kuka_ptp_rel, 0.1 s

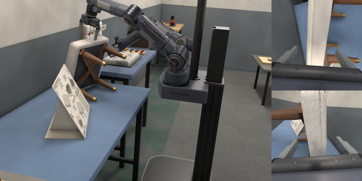R joints 28 63 7 61 -120 -81 37, 631 -195 237, 25 97 -7, 94 -22 26, 110. L joints -7 50 30 42 142 -85 -79, 649 80 404, 22 -15 -96, -94 22 -25, 110. Torso joints 579. Base. Camera -107 1960 734, 21 -92 -32, -97 -24 6

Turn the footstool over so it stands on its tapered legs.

L: PTP_REL {A1 0.04, A2 0.01, A3 0.06, A4 0.15, A5 -0.01, A6 0.22, A7 0.11}
